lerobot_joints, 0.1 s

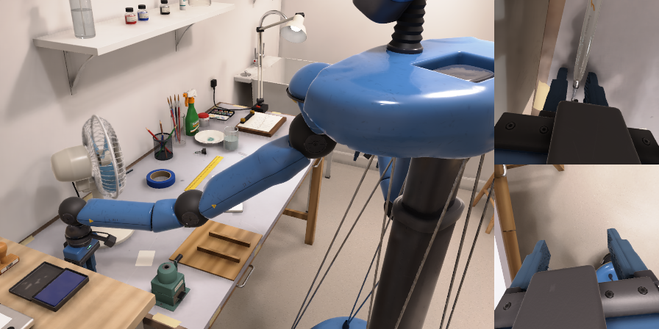R joints 34 -9 139 0 -105 22, 364 -410 861, 36 -24 -90, -80 -57 -16, 80. L joints 50 46 46 0 -92 -13, 468 678 772, -1 0 -100, 61 -80 0, 26. Torso joints 584. Base. Camera -541 880 1660, 70 -53 -48, -60 -80 2
{"right_j1.pos": 34.4, "right_j2.pos": -8.7, "right_j3.pos": 139.2, "right_j4.pos": 0.1, "right_j5.pos": -104.8, "right_j6.pos": 22.1, "right_grip.pos": 85, "left_j1.pos": 49.9, "left_j2.pos": 46.0, "left_j3.pos": 45.8, "left_j4.pos": -0.2, "left_j5.pos": -92.0, "left_j6.pos": -12.7, "left_grip.pos": 28, "t1.pos": 584.2, "forward.pos": 0.0, "left.pos": 0.0, "turn_left.pos": 0.0}

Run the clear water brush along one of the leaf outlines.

{"right_j1.pos": 34.3, "right_j2.pos": -8.6, "right_j3.pos": 139.2, "right_j4.pos": 0.0, "right_j5.pos": -104.8, "right_j6.pos": 22.2, "right_grip.pos": 85, "left_j1.pos": 49.9, "left_j2.pos": 46.1, "left_j3.pos": 45.3, "left_j4.pos": -0.2, "left_j5.pos": -91.7, "left_j6.pos": -12.7, "left_grip.pos": 0, "t1.pos": 584.0, "forward.pos": 0.0, "left.pos": -0.1, "turn_left.pos": 0.0}
